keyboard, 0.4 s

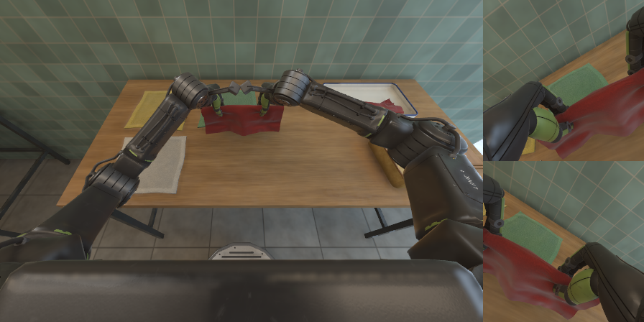R 73 429 492, -14 98 14, -1 -14 99, 4, tips 16 31 125, 24 51 126, 6 48 126, -10 43 56, -22 41 51. L -77 436 494, 16 98 15, 2 14 -99, 0, tips 16 -35 125, 25 -50 126, 6 -46 124, -10 -43 56, -22 -42 51. Base. Head 0 57. Camera 585, 0 84 54, 100 0 0

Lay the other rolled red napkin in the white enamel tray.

R> r1 w31 i1 x3 thumb 0 -2 1 L> r1 w33 i1 e1
